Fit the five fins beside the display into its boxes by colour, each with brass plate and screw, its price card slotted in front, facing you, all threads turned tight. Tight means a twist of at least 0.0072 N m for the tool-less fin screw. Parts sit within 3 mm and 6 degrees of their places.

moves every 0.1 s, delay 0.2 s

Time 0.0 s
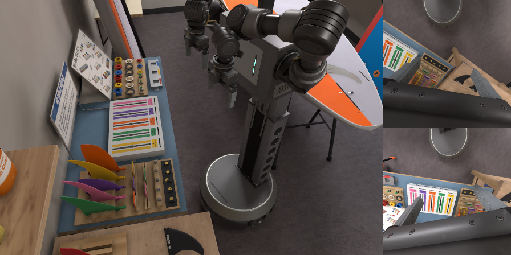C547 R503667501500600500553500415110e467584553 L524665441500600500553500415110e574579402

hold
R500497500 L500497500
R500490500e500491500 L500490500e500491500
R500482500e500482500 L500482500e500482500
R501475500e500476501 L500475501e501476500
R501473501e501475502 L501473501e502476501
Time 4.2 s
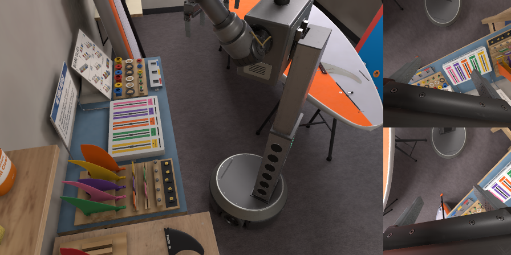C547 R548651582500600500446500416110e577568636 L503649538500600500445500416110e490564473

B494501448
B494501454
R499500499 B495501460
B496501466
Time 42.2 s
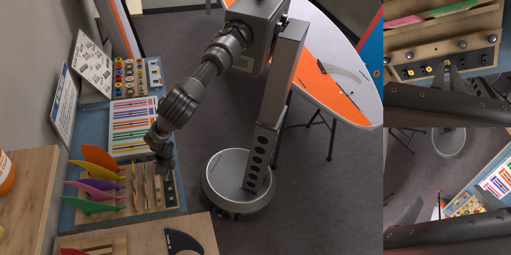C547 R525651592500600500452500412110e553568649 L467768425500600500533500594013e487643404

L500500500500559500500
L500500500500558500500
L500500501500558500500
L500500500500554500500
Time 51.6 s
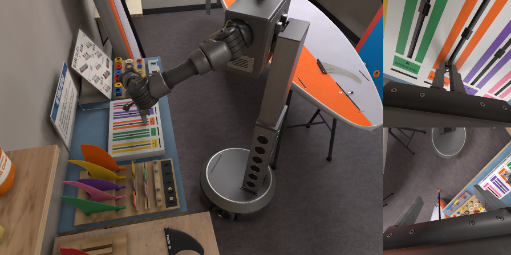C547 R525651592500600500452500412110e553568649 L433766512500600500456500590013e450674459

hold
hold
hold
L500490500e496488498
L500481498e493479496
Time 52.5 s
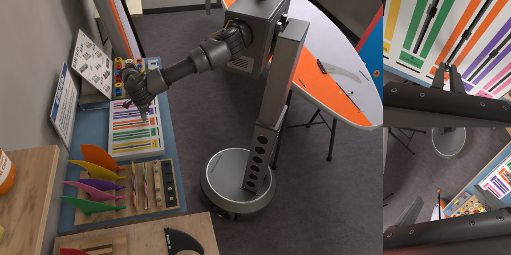C547 R525651592500600500452500412110e554568649 L433760511500600500455500589013e448668457

L521500446500511499500
L521500445500511499500
L522500446500511500500
L522500447500511500500
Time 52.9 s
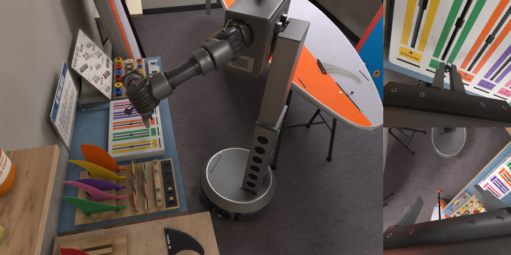C547 R525651592500600500452500412110e553568649 L440758493500600500466500594013e455663440

L522500447500511500500
L521500446501511500500
L521500446501511500500
L521500446500511500500
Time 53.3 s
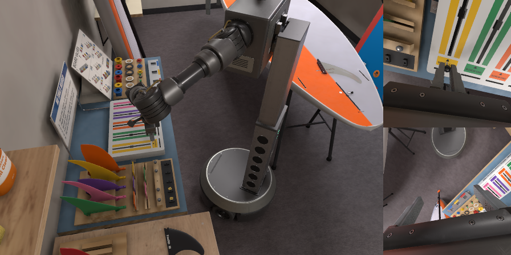C547 R525651592500600500452500412110e553568649 L449758471500600500481500598013e466657422

L521500447500511500500
L522500446500511500500
L522500446500511500500
L521499447500511500500
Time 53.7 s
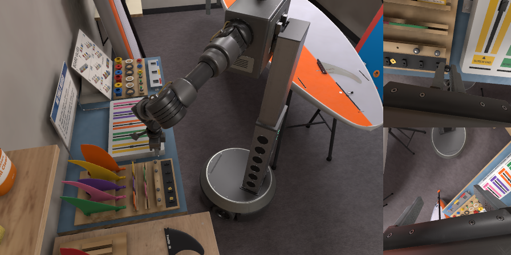C547 R525651592500600500452500412110e553568649 L457758449500600500497500600013e480647409

L522500446500511500500
L520501448500510500500
L517508457500509500500
L513516469500507500500
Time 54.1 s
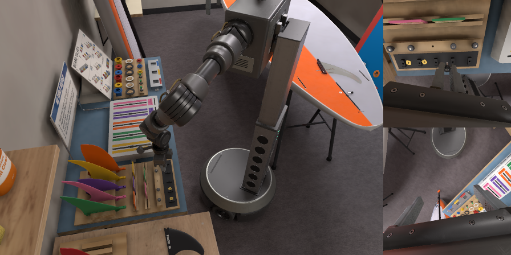C547 R525651592500600500452500412110e553568649 L466758427500600500512500599013e490637401

L507519483
L502516493
L500510499
hold
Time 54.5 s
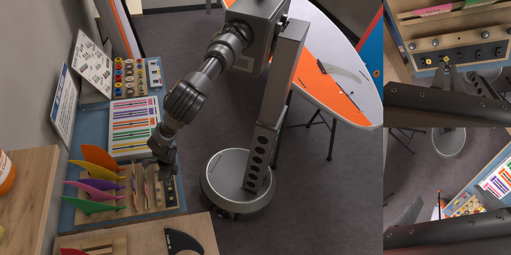C547 R525651592500600500452500412110e553568649 L471763413500600500522500598013e492636401

hold
hold
hold
hold
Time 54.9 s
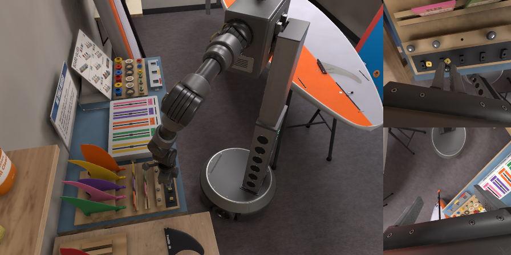C547 R525651592500600500452500412110e553568649 L471766413500600500522500598013e491638401

L500503501
L500506501
L500507501
L500505500500504500500
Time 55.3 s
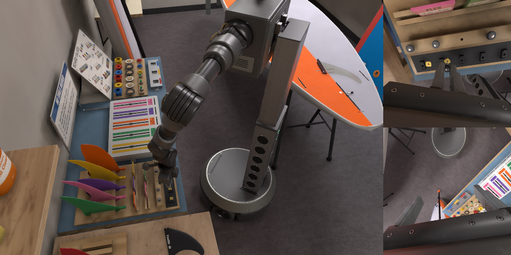C547 R525651592500600500452500412110e553568649 L471767413500600500522500598013e491638401

L501503500500523500500
L501501500500544500500
L500500500500556500500
L500500500500559500500
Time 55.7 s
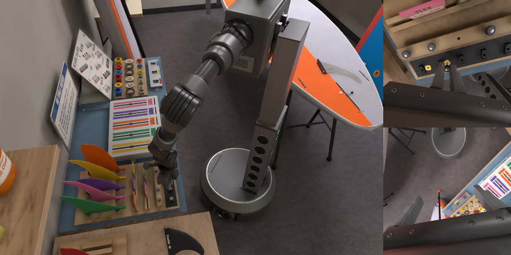C547 R525651592500600500452500412110e553568649 L472768413500600500541500591013e490640402

L500500500501558500500
L500500501501558500500
L500500500500558500500
L501500500500555500500
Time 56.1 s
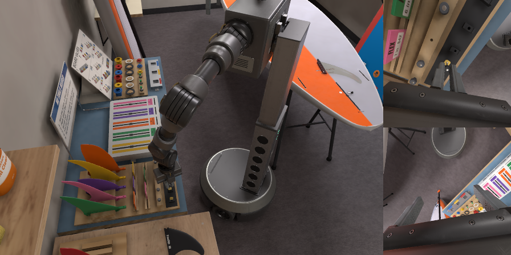C547 R525651592500600500452500412110e553568649 L471768413500600500594500533013e489640402

L500500500500536500500
L500500501500515500500
hold
hold
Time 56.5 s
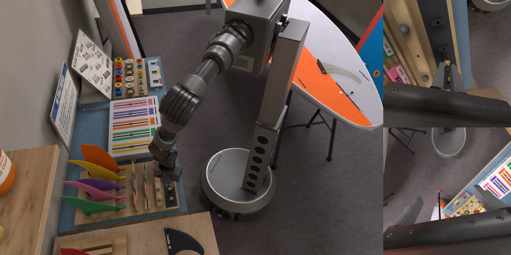C547 R525651592500600500452500412110e553568649 L472769413500600500596500472013e489639402

hold
L500489500
L500477501e512484493
L497465505500499500500e518477492
L492462513501498500500
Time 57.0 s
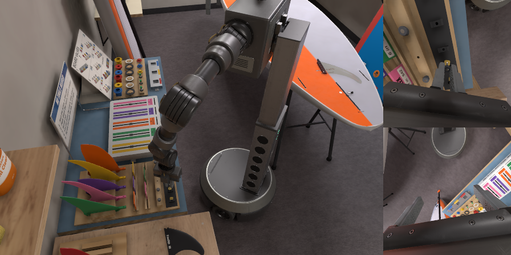C547 R525651592500600500452500412110e553568649 L472767414500600500596500471013e490639402

L483472525500497500500
L473487538500496499500
L467497546500495499500
L464500547500494500500
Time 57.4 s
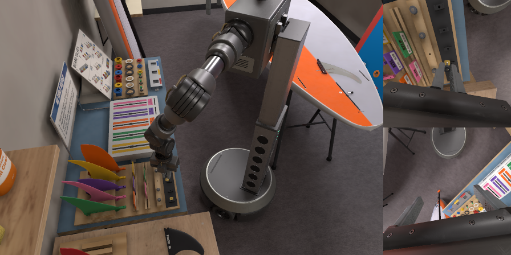C547 R526651592500600500452500412110e554568649 L467753421499600500597501474013e493633400

L465501547500494500500
L466500548500494500500
L468499547500494500500
L467499548500494500500
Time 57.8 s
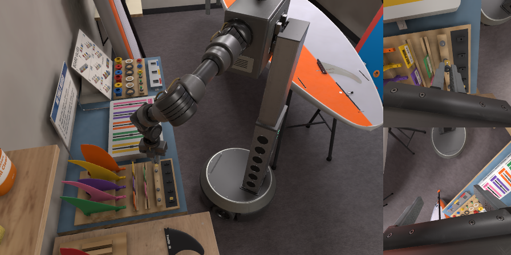C547 R525651592500600500452500412110e554568649 L454753437500600500598500481013e485641404

L466500547500494500500
L466501548500495500500e466522534
L466501548500495500500
L466499547499494500500
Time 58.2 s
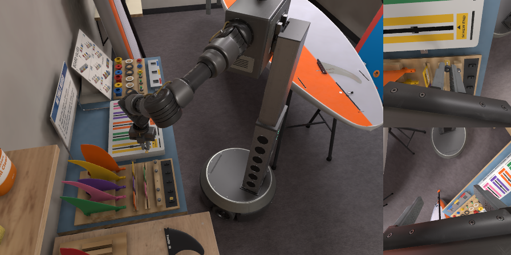C547 R525651592500600500452500412110e554568649 L441753456500600501599500489013e473653415

L467499547499494500500
L468501547500495501500
L472508541500495501500
L477514532500496501500
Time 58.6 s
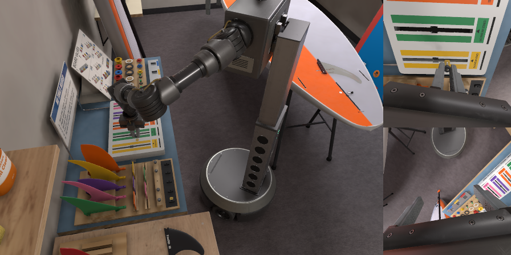C547 R525651592500600500452500412110e554568649 L427753476501600500600499497013e460660431

L486517519
L494515508500499500500
L499509501
hold
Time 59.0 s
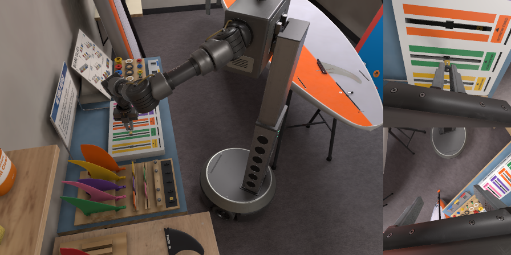C547 R525651592500600500452500412110e554568649 L418758489500600500600500502013e453666446

L501500499
hold
hold
L500500500
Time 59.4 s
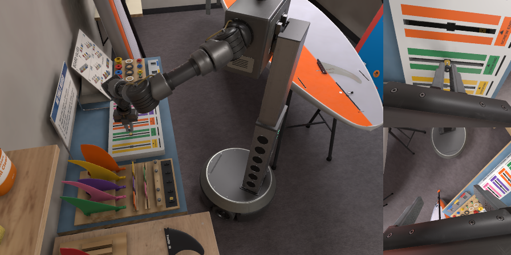C547 R525651592500600500452500412110e554568649 L418760490500600500600500503013e452667447

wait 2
L500501500
L501502500
L501504500
L500505500
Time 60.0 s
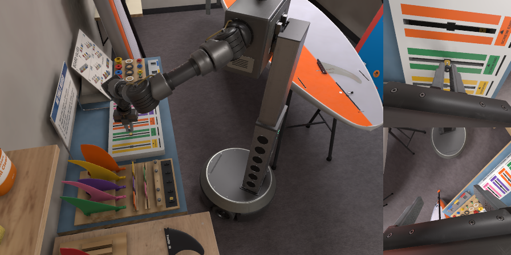C547 R525651592500600500452500412110e554568649 L418760490500600500600500503013e452667447

L500505500
L500505500
L500505500
L500505500
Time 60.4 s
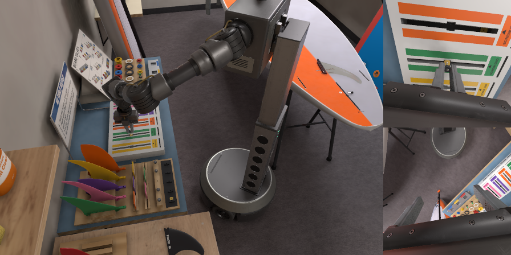C547 R525651592500600500452500412110e554568649 L418762490500600500600500503013e453668447

L500505500
L500506500
L500506500
L501505500
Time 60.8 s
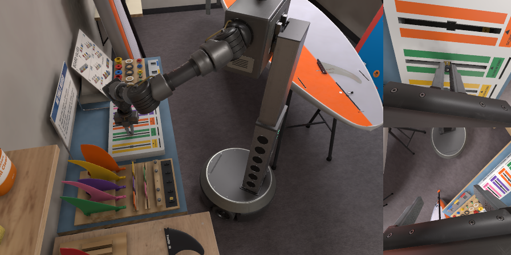C547 R525651592500600500452500412110e554568649 L418764489500600500600500503013e453669448

L501504500
hold
L500500500
hold
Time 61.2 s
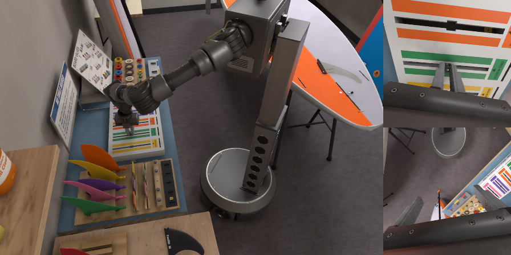C547 R525651592500600500452500412110e554568649 L418766489500600500600500503013e453670448

hold
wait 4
L502500500
L505500501
L510500502
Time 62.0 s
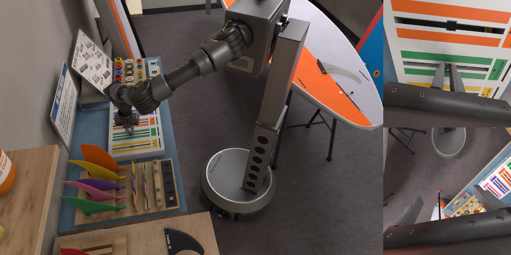C547 R525651592500600500452500412110e554568649 L418766489500600500600500503013e453670448

L515500503500501500500
L520500504
L524500504500500500500
L526500504
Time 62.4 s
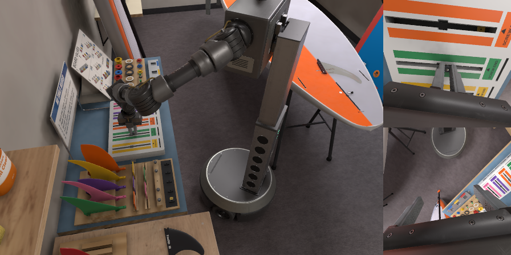C547 R525651592500600500452500412110e554568649 L422766490500600500600500502013e454670446

L525500504
L522500504
L517500503
L511500502
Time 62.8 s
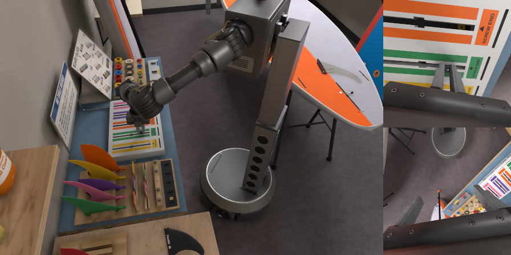C547 R525651592500600500452500412110e554568649 L432766492500600500600500502013e456671443

L506500501500497500500
L502500500500479500500
L500500500500459500500
L500500500500448500500
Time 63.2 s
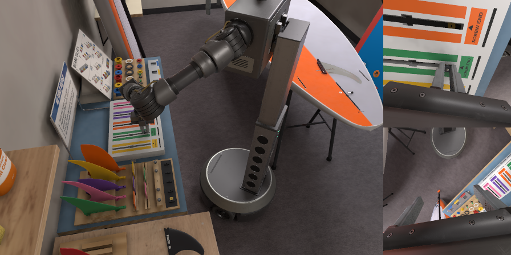C547 R525651592500600500452500412110e554568649 L437766493500600500600500507013e457671442

L500500500499446500500
L500500500499445500500
L500500499499445500500
L500500499500445500500
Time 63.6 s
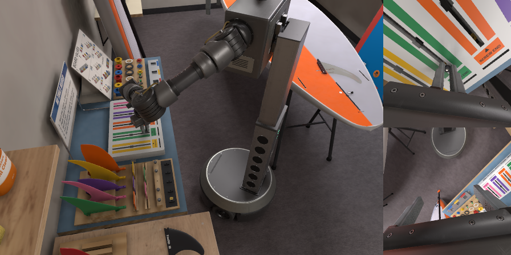C547 R525651592500600500452500412110e554568649 L436766493500600500571500570013e458673441

L500500499500446500500
L500500500499446500500e499497499
L500500500499446500500
L500500499499445500500
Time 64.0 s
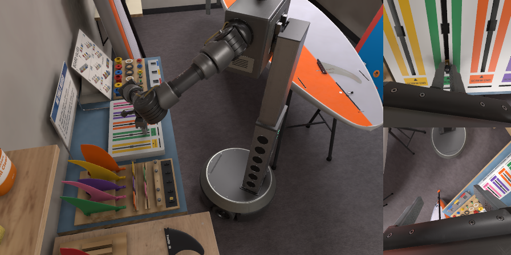C547 R525651592500600500452500412110e554568649 L436766492500600500503500600013e459676441

L501500500500449500500
L500498500500466500500e500499499
L500497500500486500500
hold
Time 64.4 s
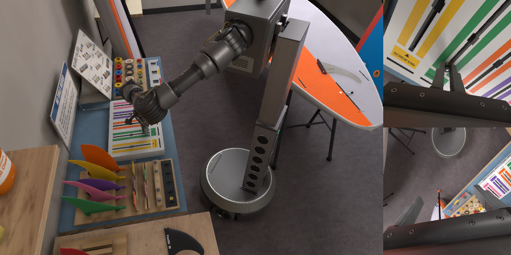C547 R525651592500600500452500412110e554568649 L437766492500600500436500577013e459676441

hold
hold
L500489500e496490499
L501480498e495483495
L505478488500503500500
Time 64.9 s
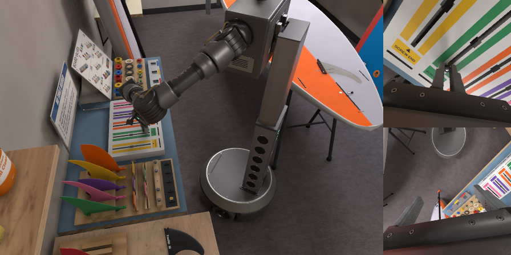C547 R525651592500600500452500412110e554568649 L436766492500600500432500573013e459675441

L512484475500508500500
L517491461500512500500
L521497451500515500500
L523500445500517500500
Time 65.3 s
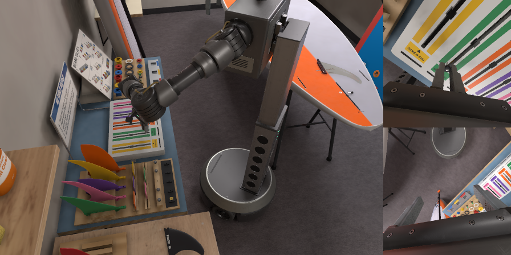C547 R525651592500600500452500412110e554568649 L438758488500600500436500576013e460668435

L523500444500517500500
L523500445500517499500
L523500446501517499500
L523500445501517500500
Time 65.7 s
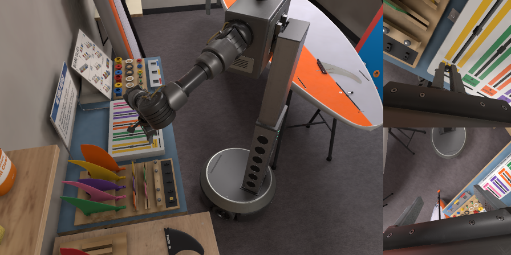C547 R525651591500600500452500412110e554568649 L447758466499600500454500589013e470659419

L523500445500517501500
L523500445500517501500
L523500444500517500500
L523500445500517500500
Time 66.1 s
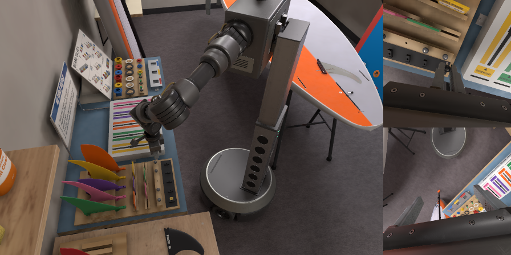C547 R525651592500600500452500412110e554568649 L456758444500600500476500597013e482646407

L523500445500517500500
L523500446500517500500
L522501446500516500500
L519508455500514500500
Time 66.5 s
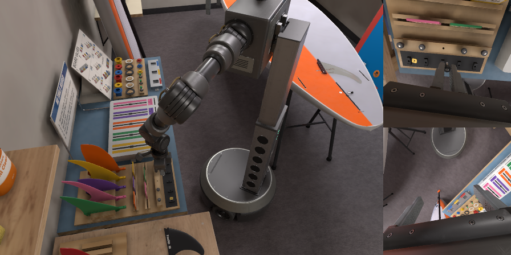C547 R525651592500600500452500412110e554568649 L466758419500600500503500600013e491632401

L514515466500511500500
L508518481500506500500
L504517493
L501511500
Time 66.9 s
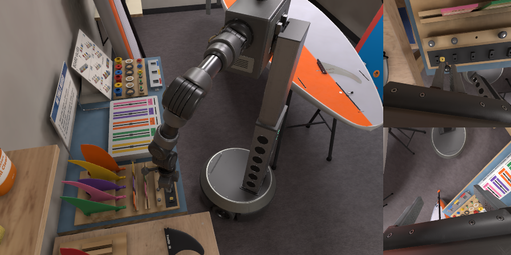C547 R525651592500600500452500412110e554568649 L473761403500600500520500598013e492631401

hold
hold
hold
hold
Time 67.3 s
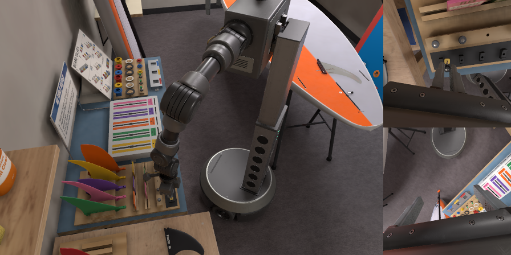C547 R525651592500600500452500412110e554568649 L474766401500600500522500598013e490635401

hold
L499503500
L500506500
L501507500
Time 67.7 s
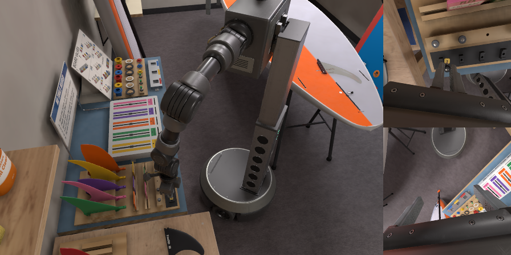C547 R525651592500600500452500412110e554568649 L474766401500600500522500598013e491635401

L500505500500504500500
L500503500500523500500
L500502500500544500500
L500500501500555500500
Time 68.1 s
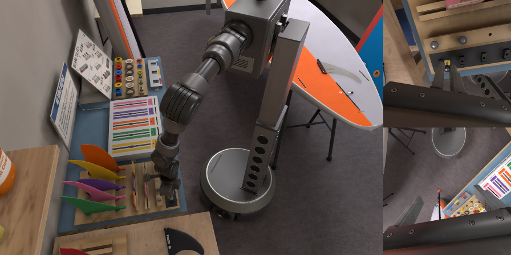C547 R525651592500600500452500412110e554568649 L474768401500600500527500596013e490637402

L500500501500558500500
L500500500500558500500
L501500500500559500500
L501500500501558500500
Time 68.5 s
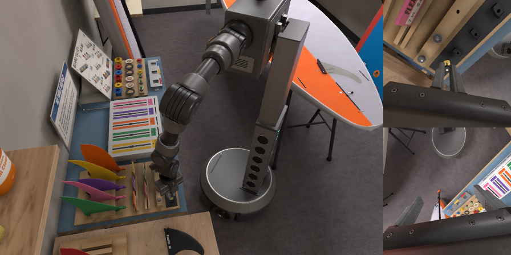C547 R525651592500600500452500412110e554568649 L474769401500600500586500552013e489638402

L500500500501555500500
L500500500500536500500
hold
hold
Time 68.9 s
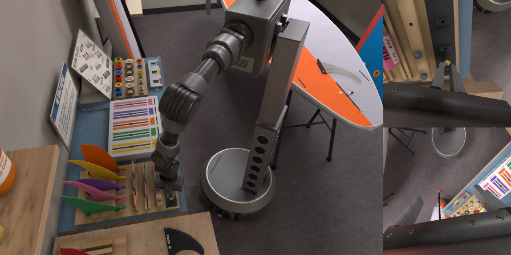C547 R525651592500600500452500412110e554568649 L474769401500600500597500477013e489637402

hold
L500488500500500500500e507490496
L499476501e510478496
L495465506500498500500
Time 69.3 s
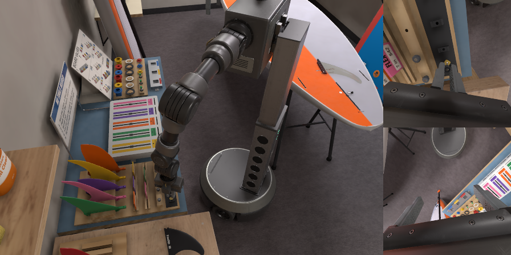C547 R525651592500600500452500412110e554568649 L474767401500600500596500471013e490636402

L491462514500495499500
L479471528500490500500
L469487540500487500500
L463498547500485500500
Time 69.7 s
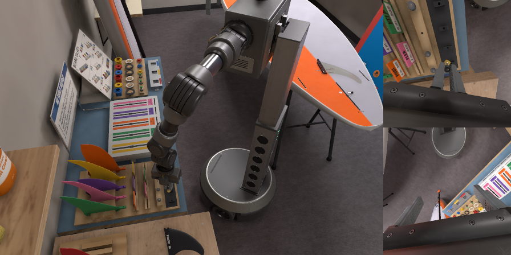C547 R525651592500600500452500412110e554568649 L471755405500600500597500476013e493627401

L462501548500484500500
L463501548500483500500
L463500548500483500500
L463499548500484500500
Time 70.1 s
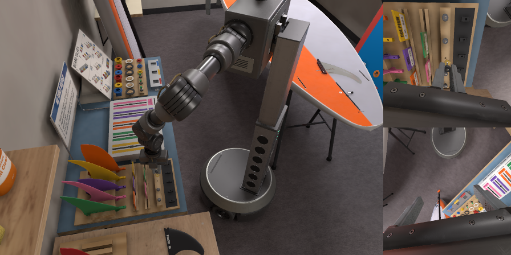C547 R525651592500600500452500412110e554568649 L457753423500600500600500497013e489633402

L464500548500484500500
L463500548500484500500
L463500548500484500500e469535530
L462500548500484500500e467531535
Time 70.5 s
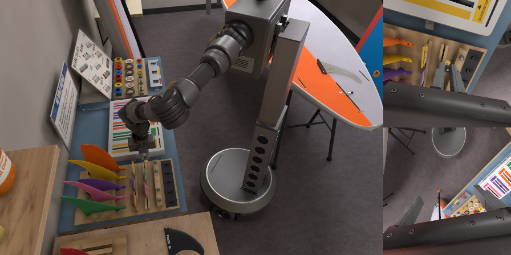C547 R525651592500600500452500412110e554568649 L442753443500600500598500520013e481647408

L464502547500484500500e467526538
L468507543500486500500e471525538
L474513535499488500500e478524535
L484517521499493501500
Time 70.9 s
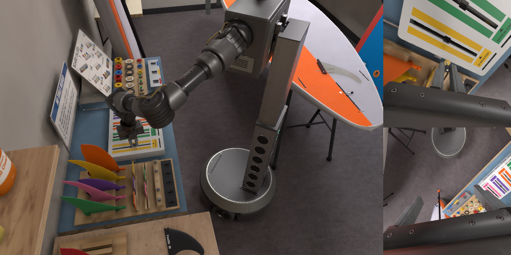C547 R525651592500600500452500412110e554568649 L427753462500600501591499542013e468660421

L494516508500497501500
L499510501
hold
L500500500
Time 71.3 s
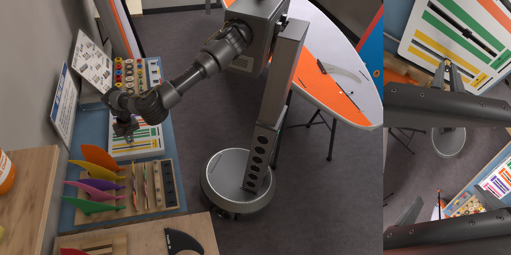C547 R525651592500600500452500412110e553568649 L421760470500600500587500550013e462668432

hold
hold
hold
hold
